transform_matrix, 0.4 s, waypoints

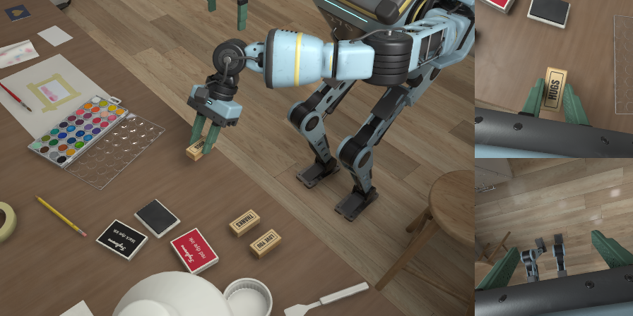R 473 -156 187, 0 0 -100, 0 -100 0, 110. L 745 82 76, 49 6 -87, 13 -99 1, 29. Camera 1155 692 820, -44 -52 -73, -76 65 0
right matrix: 1.000 0.000 -0.001 0.473 0.000 -1.000 0.001 -0.156 -0.001 -0.001 -1.000 0.187; gripper: 0.110
left matrix: 0.860 0.132 0.492 0.745 0.119 -0.991 0.057 0.082 0.496 0.010 -0.869 0.076; gripper: 0.029

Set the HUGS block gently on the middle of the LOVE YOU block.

right matrix: 1.000 -0.001 0.000 0.473 -0.001 -1.000 0.000 -0.156 0.000 0.000 -1.000 0.187
left matrix: 0.866 0.069 0.495 0.765 0.065 -0.998 0.025 0.243 0.495 0.011 -0.869 0.079; gripper: 0.000
